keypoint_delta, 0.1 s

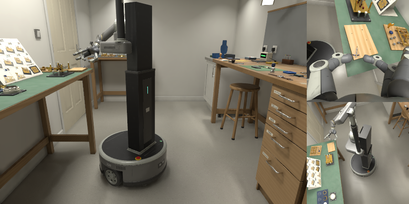R -602 175 1821, -34 66 -67, -94 -20 28, 28, tips 0 -27 158, 30 125 157, 0 24 160, -30 125 157. Base. Camera 1130, 0 30 96, 100 0 0

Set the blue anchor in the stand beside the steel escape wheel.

R504522512496472477489467481t500500500i500500500m500500500r500500500 B500500500
